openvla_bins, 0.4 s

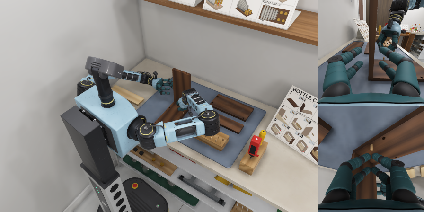R 150 4 1700, -8 28 96, -95 26 -16, 2, tips 18 -8 131, 19 10 131, -19 8 131, -19 -8 131. L 75 -114 1769, 81 35 -47, -58 59 -56, 40, tips 19 28 131, 19 -28 131, -19 -28 130, -19 28 131. Base. Camera 1291, -8 -70 -71

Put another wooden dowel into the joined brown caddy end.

158 158 83 130 140 139 46 129 126 128 128 131 128 128 131 128 128 125 128 128 128 128 128 128 128 91 128 128 128 128 128 128 128 128 128 128 128 128 128 128 128
